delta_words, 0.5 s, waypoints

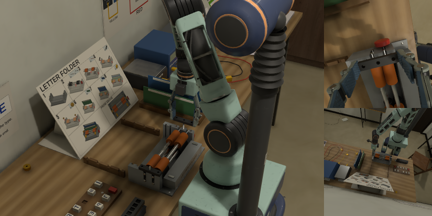R 78 1031 1375, -1 100 1, 89 1 -47, 77. Base. Camera 1150, 0 58 81, 100 0 0

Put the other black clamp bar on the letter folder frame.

R left 1 down 12 near 2 tipaway 0 close 10 B500500500
